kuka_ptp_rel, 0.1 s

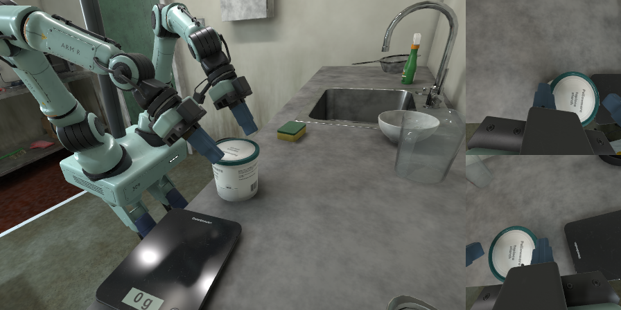R joints 46 2 51 109 -33 23 20, 457 -220 1041, 66 9 -74, 3 -100 -9, 0. L joints -53 31 -21 83 -28 43 41, 471 -80 1043, 53 -14 -83, -12 -99 9, 0. Torso joints 292. Camera 713 -594 1284, -44 76 -48, 89 46 -9

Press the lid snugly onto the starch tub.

R: PTP_REL {A1 0.03, A2 0.29, A3 0.10, A4 1.07, A5 4.00, A6 -2.08, A7 -4.28}
R: GRIP(0.3)
L: PTP_REL {A1 -2.10, A2 0.05, A3 -2.08, A4 2.66, A5 -2.57, A6 -4.59, A7 3.27}
L: GRIP(0.3)
